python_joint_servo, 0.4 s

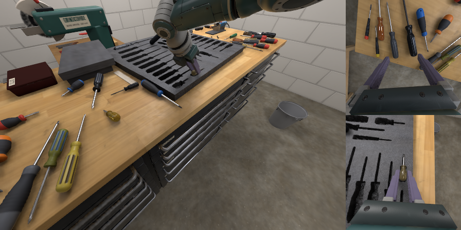R joints 56 28 -67 42 25 -81 -72, 424 -420 50, 4 -64 -76, -100 -6 0, 20. L joints 54 53 -53 86 68 -91 -130, 387 298 124, 8 -3 -100, 42 -91 6, 80. Torso joints 741. Camera 157 -53 283, 48 -44 -76, -68 -74 0
right.servo_j([0.972, 0.495, -1.167, 0.735, 0.444, -1.418, -1.257])
right.gripper.move(0.020)
left.servo_j([0.942, 0.921, -0.917, 1.504, 1.189, -1.585, -2.263])
left.gripper.move(0.080)
torso.move(0.741)

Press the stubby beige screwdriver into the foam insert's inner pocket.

right.servo_j([0.967, 0.484, -1.168, 0.713, 0.441, -1.400, -1.256])
right.gripper.move(0.030)
